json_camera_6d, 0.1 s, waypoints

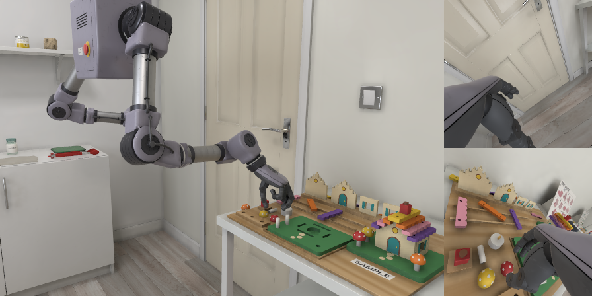R 169 182 1082, -1 98 18, 99 3 -15, 41, tips 15 19 124, 23 75 125, 5 75 125, -11 40 66, -27 38 59. L -333 29 1696, -2 98 19, -81 10 -58, 96, tips 15 12 123, 26 -105 124, 5 -106 125, -16 -106 122, -40 -102 103. Base. Camera 1237, 1 -98 -18
{"right": {"position": [0.169, 0.182, 1.082], "rotation": [0.158, -0.179, 0.971, 0.987, 0.035, -0.154], "gripper": 0.041, "thumb": [0.015, 0.019, 0.124], "index": [0.023, 0.075, 0.125], "middle": [0.005, 0.075, 0.125], "ring": [-0.011, 0.040, 0.066], "little": [-0.027, 0.038, 0.059]}, "left": {"position": [-0.333, 0.029, 1.696], "rotation": [0.590, 0.163, -0.791, -0.807, 0.100, -0.582], "gripper": 0.096, "thumb": [0.015, 0.012, 0.123], "index": [0.026, -0.105, 0.124], "middle": [0.005, -0.106, 0.125], "ring": [-0.016, -0.106, 0.122], "little": [-0.040, -0.102, 0.103]}, "base": [0.000, 0.000, 0.000]}

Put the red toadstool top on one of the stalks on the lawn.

{"right": {"position": [0.170, 0.195, 1.084], "rotation": [0.157, -0.180, 0.971, 0.988, 0.034, -0.154], "gripper": 0.041, "thumb": [0.015, 0.020, 0.124], "index": [0.023, 0.075, 0.125], "middle": [0.005, 0.075, 0.125], "ring": [-0.012, 0.040, 0.065], "little": [-0.027, 0.038, 0.059]}, "left": {"position": [-0.332, 0.028, 1.696], "rotation": [0.590, 0.155, -0.792, -0.807, 0.102, -0.582], "gripper": 0.096, "thumb": [0.015, 0.012, 0.123], "index": [0.026, -0.105, 0.124], "middle": [0.005, -0.106, 0.125], "ring": [-0.016, -0.106, 0.122], "little": [-0.040, -0.102, 0.103]}, "base": [0.000, 0.000, 0.000]}
